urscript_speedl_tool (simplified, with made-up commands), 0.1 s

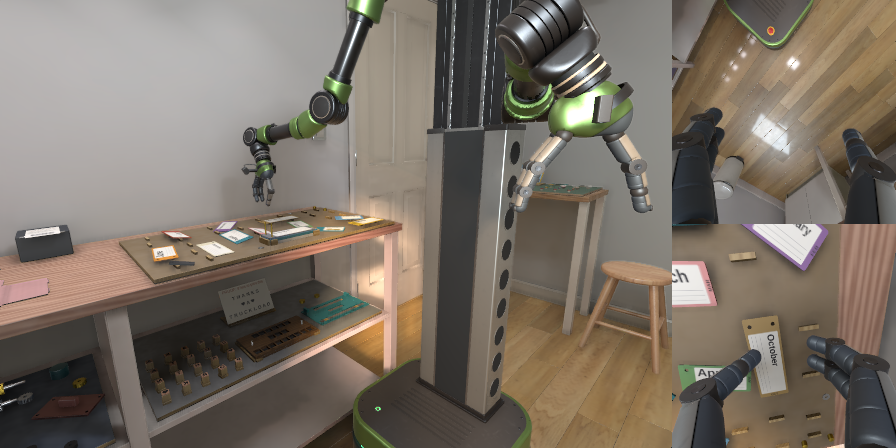R -283 192 1298, -10 99 7, -62 -12 78, 50, tips 0 -34 146, 12 33 146, -12 33 146. L 330 81 462, 0 100 0, 97 0 -24, 126, tips 0 75 145, 12 -74 147, -12 -74 147. Base. Camera 295, -1 22 98, 100 3 0

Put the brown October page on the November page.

right: speedl(in_tool([-0.014, -0.069, 0.072, 0.25, -0.04, -0.09]), a=5)
right: rq_move(155)
right: set_thumb([0.000, 0.000, 0.000])
right: set_index([0.000, 0.000, 0.000])
right: set_middle([0.000, 0.000, 0.000])
left: speedl(in_tool([0.000, 0.000, 0.000, 0.00, 0.00, 0.00]), a=5)
left: rq_move(0)
left: set_thumb([0.000, 0.000, 0.000])
left: set_index([0.000, 0.000, 0.000])
left: set_middle([0.000, 0.000, 0.000])
set_base([0.000, 0.000, 0.00])
